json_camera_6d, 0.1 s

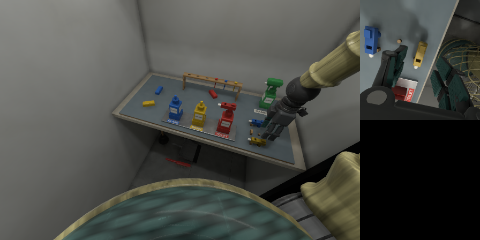R 400 49 632, 0 65 76, -34 71 -61, 56. Camera 643, 0 -65 -76
{"arm": {"position": [0.400, 0.049, 0.632], "rotation": [0.940, 0.262, -0.220, -0.342, 0.713, -0.612], "gripper": 0.056}}

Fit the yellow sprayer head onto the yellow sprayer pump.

{"arm": {"position": [0.406, 0.063, 0.644], "rotation": [0.940, 0.259, -0.223, -0.342, 0.717, -0.607], "gripper": 0.056}}
